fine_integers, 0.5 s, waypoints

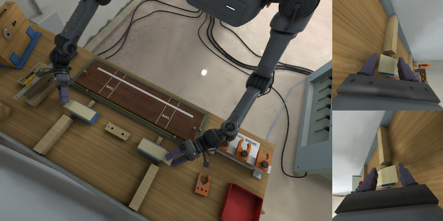R 654 -409 40, 69 59 -41, 5 -61 -79, 58. L 609 178 38, 77 -48 -42, 4 -61 79, 58. Base. Camera 760 138 812, -41 -13 -90, -52 85 11
65396,-40870,4036,-20788,3630,-8630,5843,60903,17818,3789,20729,5222,9484,5842,0,0,0

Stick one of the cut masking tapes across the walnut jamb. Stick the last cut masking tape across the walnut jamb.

65317,-39979,6036,-20889,3619,-8630,5843,60877,17097,5789,20734,5237,9493,5842,-3,18,4
